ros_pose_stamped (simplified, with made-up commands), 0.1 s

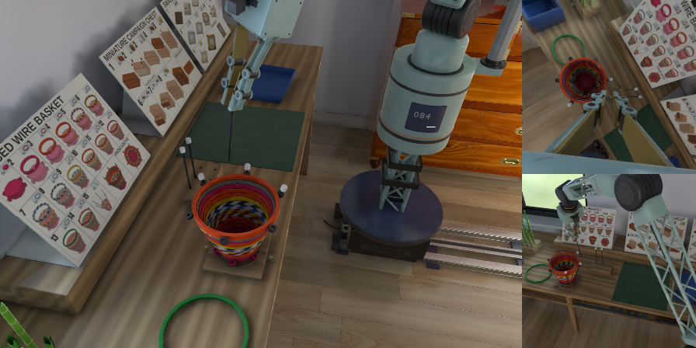R 771 -554 408, 11 -29 -95, -63 -76 16, 13. Base. Camera 1506 -341 859, -74 -15 -66, -20 98 0
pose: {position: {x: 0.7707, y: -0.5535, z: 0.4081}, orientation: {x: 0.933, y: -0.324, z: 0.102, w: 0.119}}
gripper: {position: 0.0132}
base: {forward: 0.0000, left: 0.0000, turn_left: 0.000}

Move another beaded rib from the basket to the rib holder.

pose: {position: {x: 0.7328, y: -0.5921, z: 0.4031}, orientation: {x: 0.926, y: -0.346, z: 0.103, w: 0.109}}
gripper: {position: 0.0000}
